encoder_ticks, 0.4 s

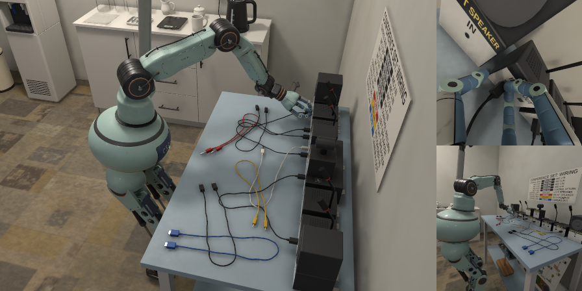R joints -38 61 82 56 -41 32, 639 368 50, 87 3 -49, 23 -90 36, 23, tips 0 -48 148, 3 -3 139, -6 3 142. Torso joints 286. Base. Camera 596 -1158 1027, -20 76 -62, 97 25 0
1615,2738,2981,2689,1582,2417,23,0,-48,148,3,-3,139,-6,3,142,286,0,0,2048

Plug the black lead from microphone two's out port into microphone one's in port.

1592,2706,3019,2763,1599,2331,25,0,-48,148,-2,-8,135,2,-4,135,285,0,0,2048
